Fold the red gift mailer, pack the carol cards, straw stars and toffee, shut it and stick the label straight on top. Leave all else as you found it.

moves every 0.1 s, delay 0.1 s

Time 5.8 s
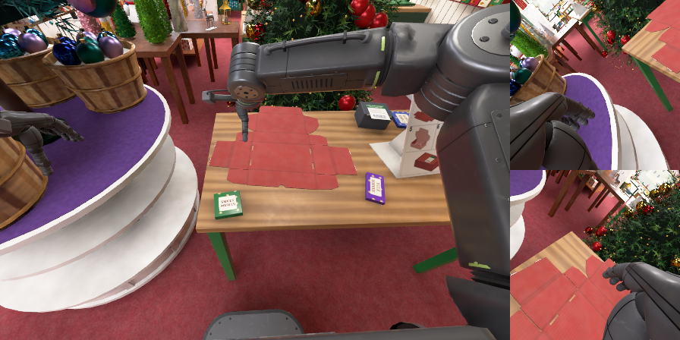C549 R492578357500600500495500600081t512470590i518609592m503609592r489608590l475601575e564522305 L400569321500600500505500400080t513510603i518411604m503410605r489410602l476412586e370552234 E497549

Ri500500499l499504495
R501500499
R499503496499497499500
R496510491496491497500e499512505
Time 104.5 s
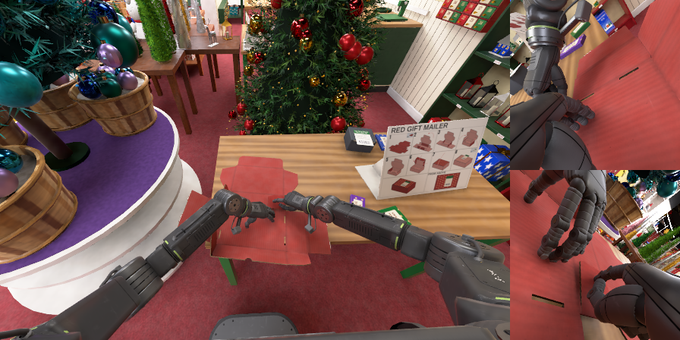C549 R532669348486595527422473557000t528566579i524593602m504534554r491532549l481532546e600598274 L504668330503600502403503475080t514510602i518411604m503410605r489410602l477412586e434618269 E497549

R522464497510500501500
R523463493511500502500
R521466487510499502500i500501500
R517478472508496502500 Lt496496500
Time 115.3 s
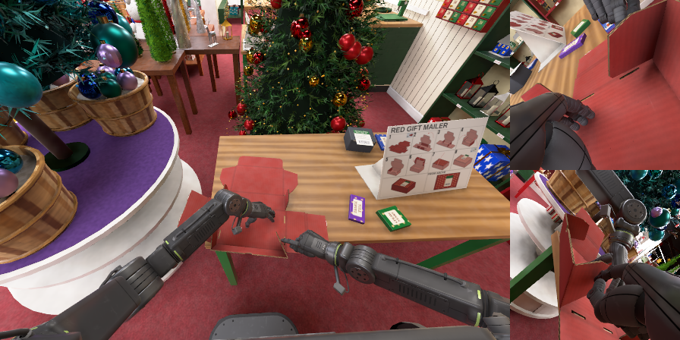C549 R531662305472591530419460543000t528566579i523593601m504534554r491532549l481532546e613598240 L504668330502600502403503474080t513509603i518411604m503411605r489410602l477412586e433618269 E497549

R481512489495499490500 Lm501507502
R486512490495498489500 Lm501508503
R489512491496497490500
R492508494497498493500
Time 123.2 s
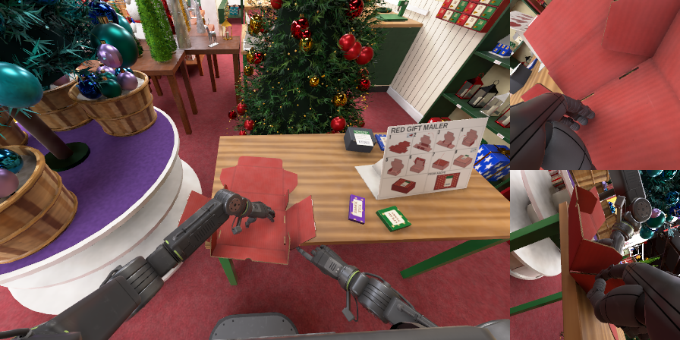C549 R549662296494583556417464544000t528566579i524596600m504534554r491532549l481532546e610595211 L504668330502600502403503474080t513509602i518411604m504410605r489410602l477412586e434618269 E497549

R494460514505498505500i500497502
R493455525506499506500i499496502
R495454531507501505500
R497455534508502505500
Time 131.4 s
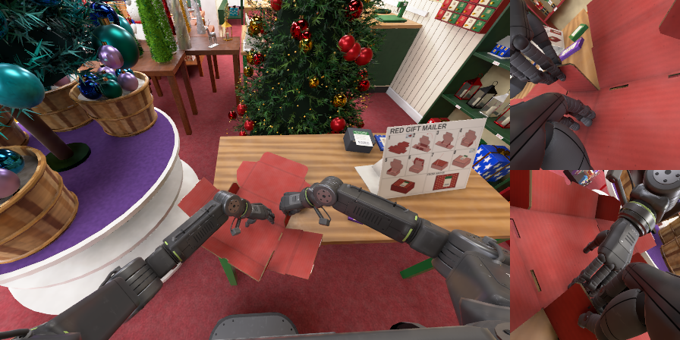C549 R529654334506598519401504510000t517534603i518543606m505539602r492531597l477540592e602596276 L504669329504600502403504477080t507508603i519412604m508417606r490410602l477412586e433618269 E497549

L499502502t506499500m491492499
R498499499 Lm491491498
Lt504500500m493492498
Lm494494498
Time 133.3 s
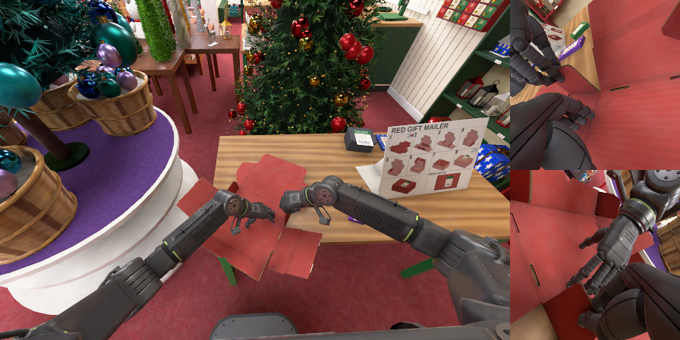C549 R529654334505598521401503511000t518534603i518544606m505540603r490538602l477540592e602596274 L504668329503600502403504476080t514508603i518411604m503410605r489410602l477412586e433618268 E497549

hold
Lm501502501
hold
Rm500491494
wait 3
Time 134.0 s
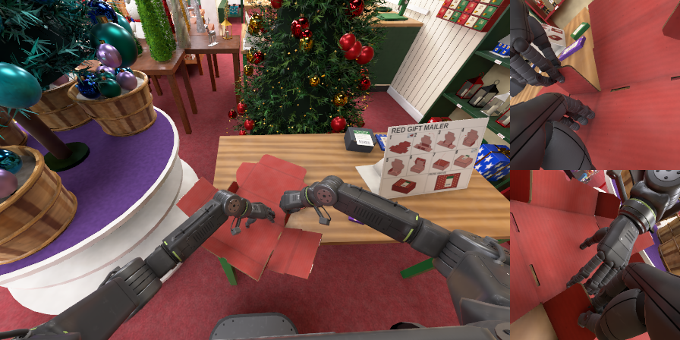C549 R529654334505598521401503511000t518534603i518544606m503539603r490538602l477540592e602596274 L504668329504600502403504476080t513508603i518411604m504410605r489410602l477412586e433618268 E497549

Lm501503500
hold
hold
hold
Lt500499500m500501501
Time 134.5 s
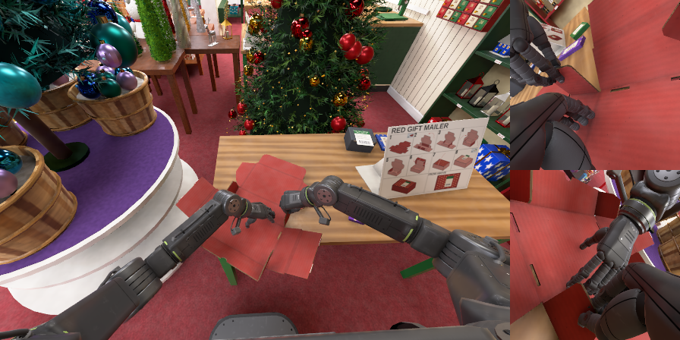C549 R529654334505598521401503511000t518534603i518544606m503539603r490538602l477540592e602596274 L504668329504600502403504476080t512508603i518411604m504411605r489410602l477412586e433618268 E497549

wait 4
Lt501499500
Rt501537474m501490494
Lm500500501
hold
Lt501499501m499500500
hold
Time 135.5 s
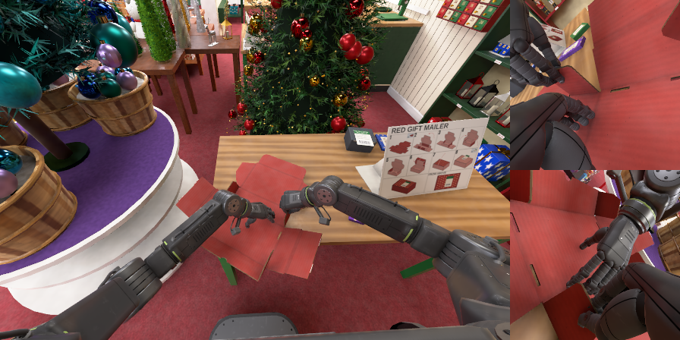C549 R529654334505598521401503511000t517534603i518544606m505539603r490538602l477540592e602596274 L504668329504600502403504476080t513507603i518411604m504411606r489410602l477412586e433618268 E497549

hold
hold
Lm500499500
hold
Lt502499500
Lm499499500
Lm499498500
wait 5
Lm499498500
hold
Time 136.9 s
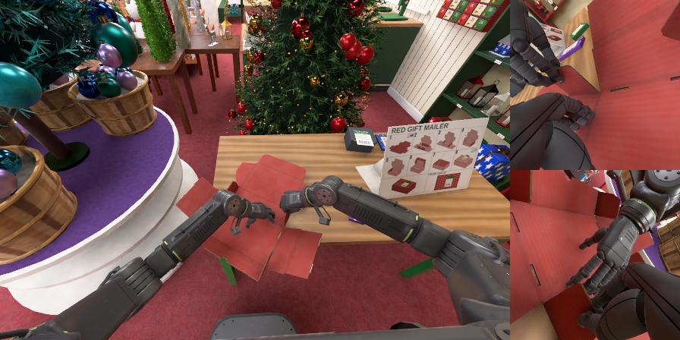C549 R529654334505598521401503511000t517534603i518544606m504539603r490538602l477540592e602596274 L504668329503600502403504476080t513507603i518411604m503411605r489410602l477412586e433618268 E497549

Lm499497500
Ri497474485m500490492
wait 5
Lt502500500
L499501498500499499500
L498499498501499496500
L498496498502500492500
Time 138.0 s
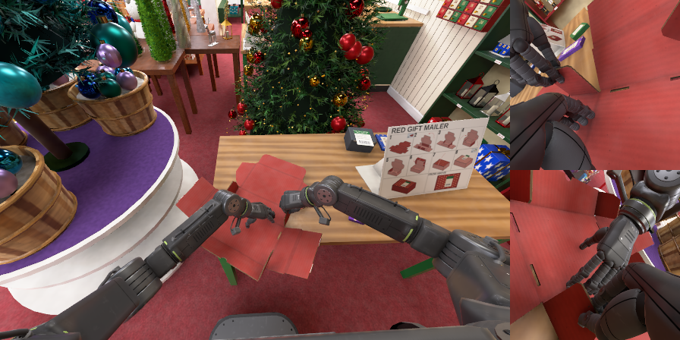C549 R529654334505598521401503511000t517534603i518544606m504539603r490538602l477540592e602596274 L504668329504600502403504476080t513507603i518411604m503409605r489410602l477412586e433618267 E497549

L497495498502500490500m501501499
L497494498502500491500m501502500
R498499503
R497499507 L499498499501500497500
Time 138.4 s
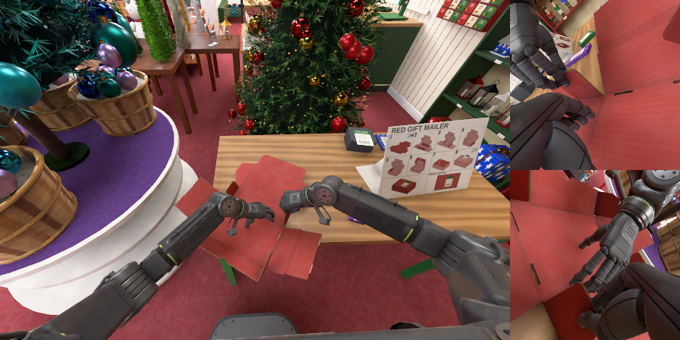C549 R529654334505598521401503511000t517535603i518544606m504540603r490538602l477540592e602596274 L504666329513599504404514476080t514507603i518411604m503410605r489410602l477412586e430619265 E497549

R495500513 Lt499502500
R494500518 Lt498503500
R492499520t501536475i497473485m501488492
R491498520
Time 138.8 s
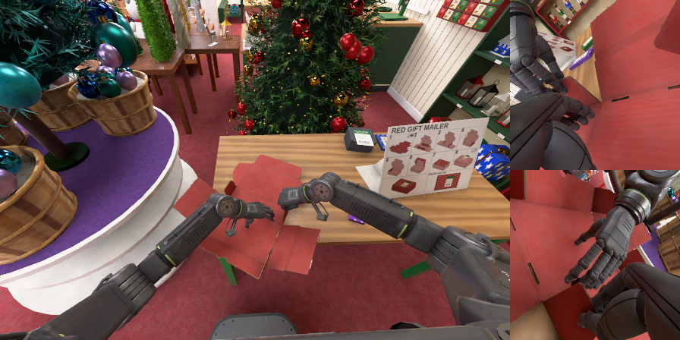C549 R528654338505598521401503511000t517535603i518544606m504540603r490538602l477540592e599596276 L504666329515599504404515476080t514509603i518411604m503410605r489410602l477412586e430619265 E497549

R490498518
R490498516
R491499513
R493499510 L500498499
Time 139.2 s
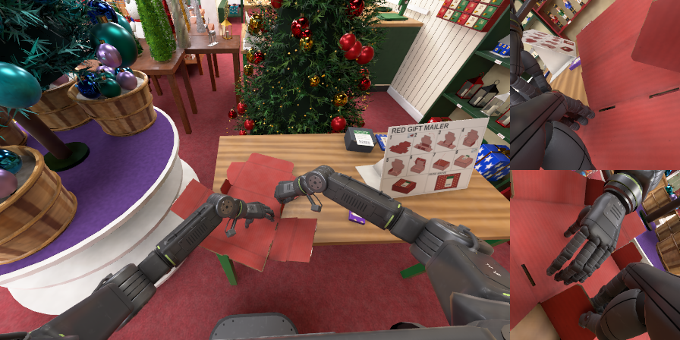C549 R525654346505598521401503510000t516534603i518544606m504541604r490538602l477540592e593597282 L504666329515599504404515476080t512510603i518411604m503410605r489410602l477412586e430619264 E497549

R495499506 L500493498
R497499502m501486490 L499487498t501500500
L499481498
R499499500 L499480500
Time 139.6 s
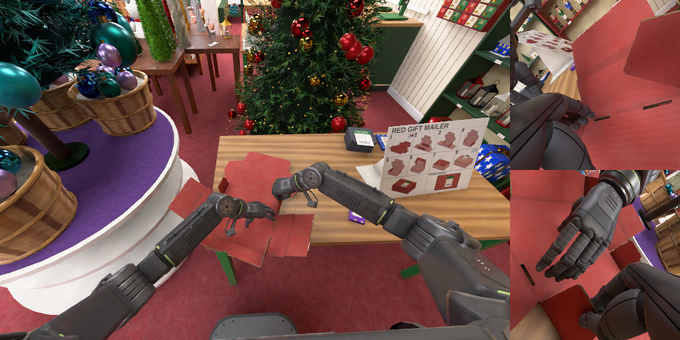C549 R523654348505598521401503510000t516534603i518544606m504541604r490538602l477540592e591597283 L504664328515599505404515476080t513510603i518411604m503410605r489410602l477412586e429619264 E497549

R499499506500498500500 L499484504
R499499514500496500500 L499491509
R499499522501494500500 L499496514
R499499526501493499500 L499498517
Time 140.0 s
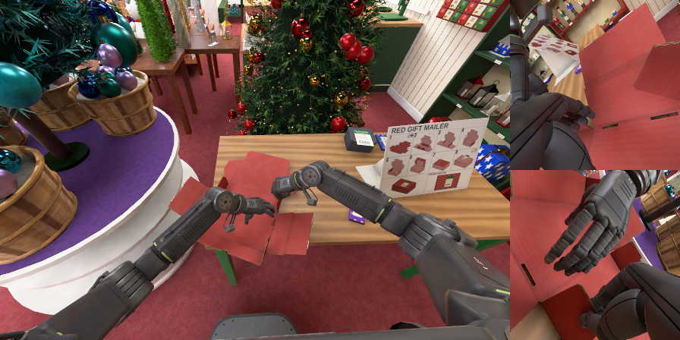C549 R523654351504598521400503508000t516534603i518544606m504541604r490538602l477540592e588597286 L504659330515599504404515476080t513510603i518411604m503410605r489410602l477412586e429618267 E497549

R498499525501493500500 L499499516
R498498523501493500500 L499498514
R499498517501495500500 L499499511
R499499512 L499499508
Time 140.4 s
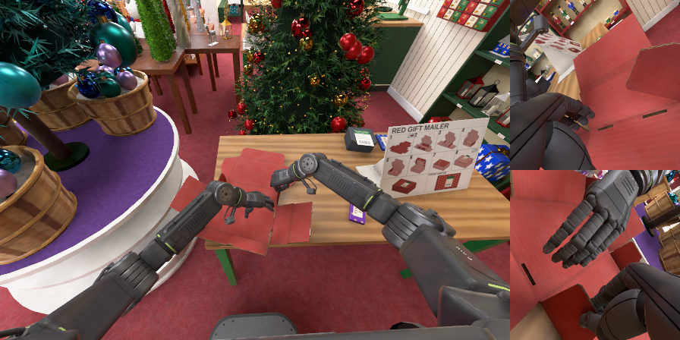C549 R523654360502598522400503499000t516534603i518544606m504541604r490538602l477540592e581596291 L503659336515599504404516476080t513510603i518411604m503410605r489410602l477412586e432616271 E497549

R499499506500498499500
R499499502
hold
L500499499
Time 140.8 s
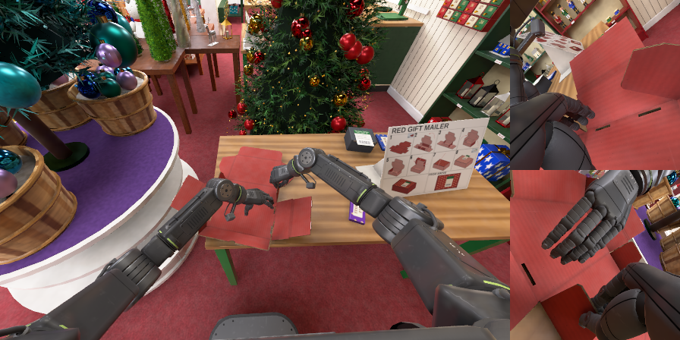C549 R523654362502598522400503496000t516534603i518544606m504541604r490538602l477540592e579595292 L503659338515599504404515476080t513510603i518411604m503410605r489410602l477412586e432615271 E497549

hold
Rt502536476m501485489
hold
R501499498
R501498498
hold
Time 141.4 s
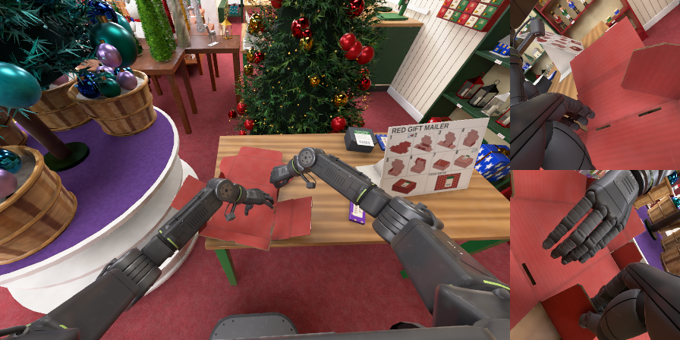C549 R523654362502598522400503496000t516534603i518544606m504541603r490538602l477540592e579595292 L503659338515599504404515476080t513510603i518411604m503410605r489410602l477412586e432615271 E497549

hold
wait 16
Rt503536476m501484488 L483507503499502505500
L470515507498505509500
L469519507498504510500t499500500
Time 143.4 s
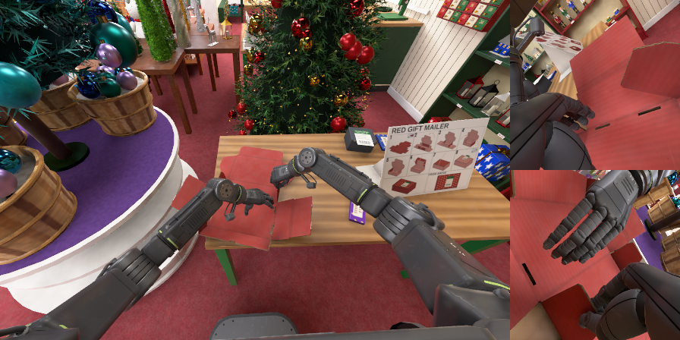C549 R523654362502598522400503496000t516534603i518544606m504541603r490538602l477540592e579595292 L502659338514599504404514477080t513510603i518411604m503410605r489410602l477412586e432615272 E497549

L481519505499502507500
L492517501499500504500
L498515500
L500510499
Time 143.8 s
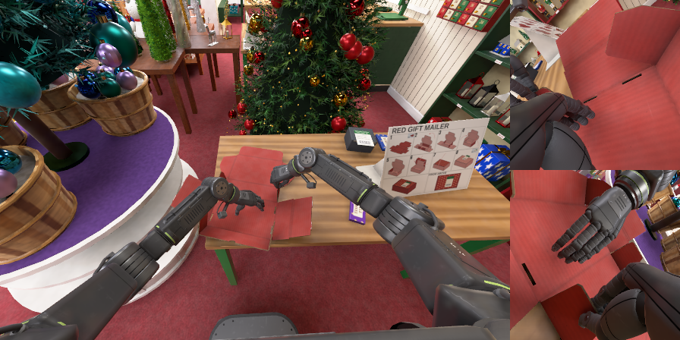C549 R523654362503598522400503496000t517534603i518544606m504541603r490538602l477540592e580595292 L494667340504600501402505480080t512510603i518411604m503410605r489410602l477412586e432613274 E497549

L500505499500500501500
hold
hold
Lt501500500
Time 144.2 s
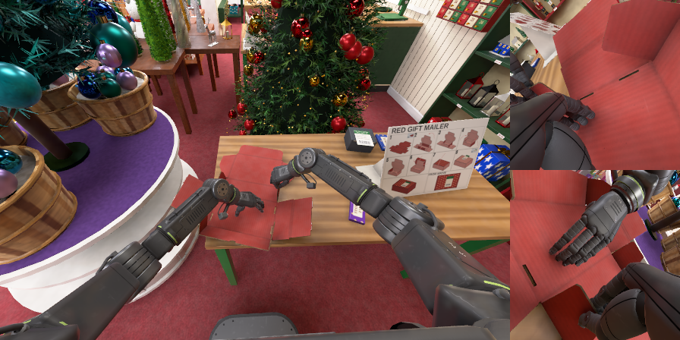C549 R523654362502598522400503496000t517534603i518544606m504541603r490538602l477540592e579595292 L494668340504600501402504480080t512511603i518411604m503410605r489410602l477412586e432613275 E497549

Rt501531482i498477488m501486490
Rt499524488i498481491m501488491
R499497497502502500500t499519491i499484493m501490493 Lt501499500
R499495492506504500500t498517493i499487494m501492495
R498493488509506499500t498515494i500489495m501493495
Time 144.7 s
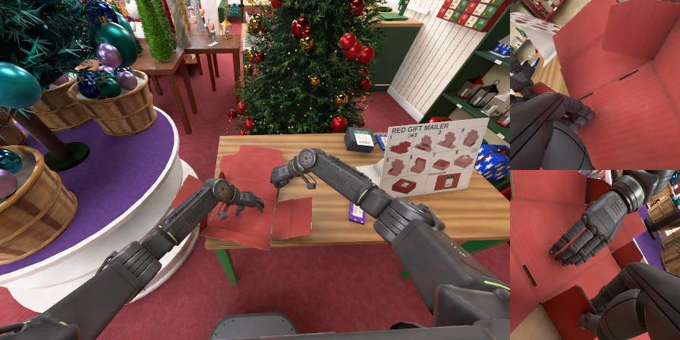C549 R523654361503597524400504498000t516533604i516543606m503540603r490538602l477540592e581596291 L494668340504600501402504480080t512511603i518411604m503410605r489410602l477412586e432613275 E497549

R498492485510506499500t499513495i500491496m502494496 Lt501498500
R497493484510506499500t499513495 Lt501497501m500501501
R496494484510506500500t499512496i499491497m501495498 Lt501496501
R496495483510507500500t499512496i500493498m498497499 Lt501495501
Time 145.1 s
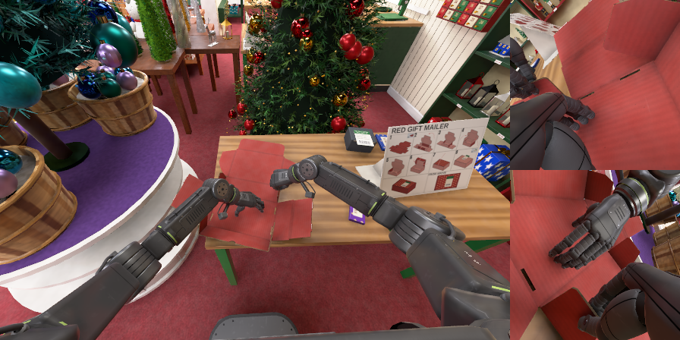C549 R522652357507593535400505506000t515531605i517543606m506541603r490538602l477540592e588597286 L494668340504600502402504480080t513511602i518411604m505410605r489410602l477412586e432613275 E497549

R496496483510507500500t499512496
R496497482510507499500t500513495m500496497 Lm497502501
R496498483510506499500 Lm497503501
R495498483510506499500i500494498 Lt497497500m496504501
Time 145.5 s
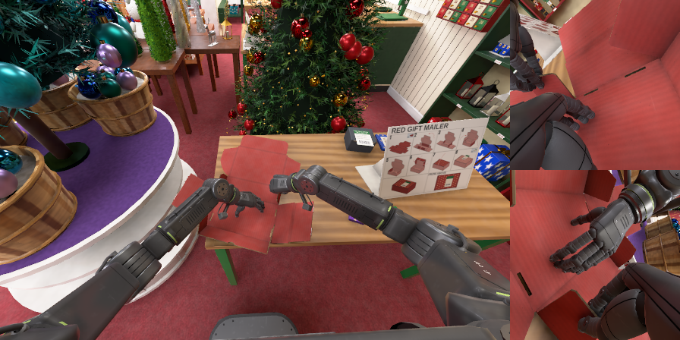C549 R522651353511588545401504515000t515530605i517542606m504541604r490538602l477540592e592600280 L494668340504600501402504480080t516509603i518411604m505408605r489410602l477412586e432613275 E497549

R495499483510506499500t501513496
R496500485509506499500 Lt495497500m497504501
Lm497504501
Lt495497500m498504501
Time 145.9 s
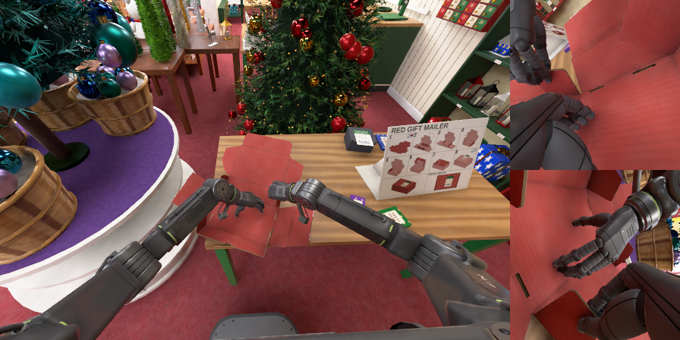C549 R521651349515583553402503521000t515530605i518542605m504541604r490538602l477540592e593603275 L494668340503600501402504480080t515509602i518411604m503410605r489410602l477412586e432613275 E497549

Lt495497501
Rt502514495
R498498498
Lm499501501
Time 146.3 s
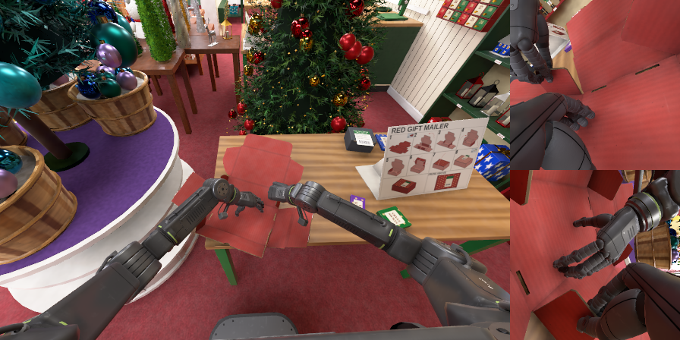C549 R521651348515583554403503522000t516530605i518542605m504541604r490538602l477540592e593604273 L494668340504600501402504480080t512509603i518411604m503412605r489410602l477412586e432613275 E497549

hold
Lm499500501
Lt498497500
hold
Lm499499500
Lt499498500
Lm499499500
hold
Lm499499500
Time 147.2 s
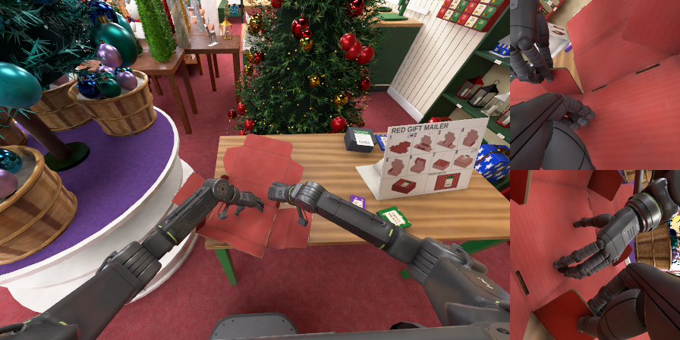C549 R521651348515583554403503522000t516530605i518542605m504541604r490538602l477540592e593604273 L494668340503600501402504480080t512508603i518411604m503411605r489410602l477412586e432613275 E497549

hold
Lm499499500
hold
hold
Lt499498500
